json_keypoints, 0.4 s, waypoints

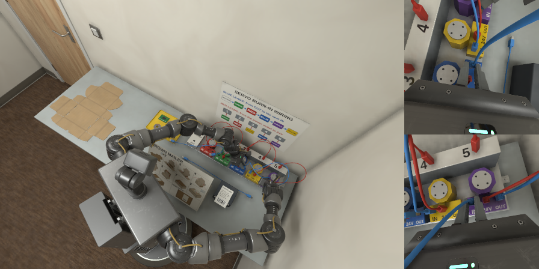R 721 -265 80, 53 21 -82, 38 -92 1, 14. L 657 -98 81, 22 -53 -82, -93 -38 -1, 14. Base. Camera 79 -288 1404, 33 35 -88, 80 -60 6
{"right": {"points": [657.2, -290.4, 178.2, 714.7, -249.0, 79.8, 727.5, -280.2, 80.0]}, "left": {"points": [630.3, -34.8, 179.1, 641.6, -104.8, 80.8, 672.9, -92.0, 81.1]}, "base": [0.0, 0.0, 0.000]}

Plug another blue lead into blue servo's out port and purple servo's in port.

{"right": {"points": [656.9, -290.1, 166.8, 717.1, -255.0, 68.6, 724.7, -273.5, 68.7]}, "left": {"points": [630.5, -35.3, 168.3, 648.1, -102.6, 70.1, 666.6, -95.1, 70.2]}, "base": [0.0, 0.0, -0.001]}
